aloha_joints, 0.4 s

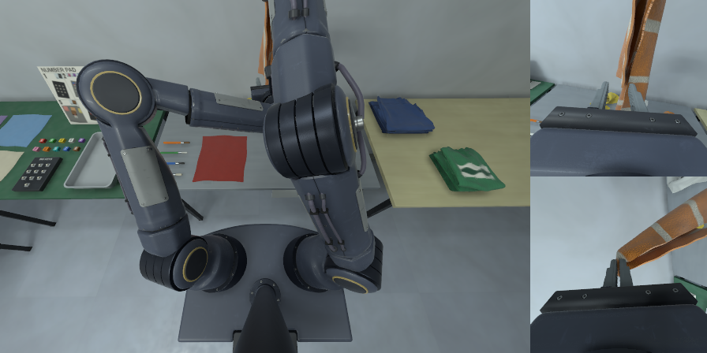R joints -64 51 -80 50 28 48 110, 669 -29 653, 88 1 -47, -46 25 -85, 4. L joints -12 44 39 103 51 -79 -67, 591 -1 444, 97 15 -17, 15 -99 0, 36. Torso joints 578. Base. Head 0 62. Camera 38 0 813, 47 0 -88, 0 -100 0
[-0.210, 0.776, 0.677, 1.791, 0.894, -1.383, -1.164, 0.33, -1.109, 0.889, -1.397, 0.873, 0.491, 0.842, 1.912, 0.04, 0.578, 0.000, 0.000, 0.000, -0.001, 1.080]

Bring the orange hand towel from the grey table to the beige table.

[-0.202, 0.779, 0.672, 1.784, 0.883, -1.368, -1.164, 0.33, -1.109, 0.890, -1.398, 0.873, 0.492, 0.841, 1.915, 0.00, 0.578, 0.000, 0.000, 0.000, -0.001, 1.080]
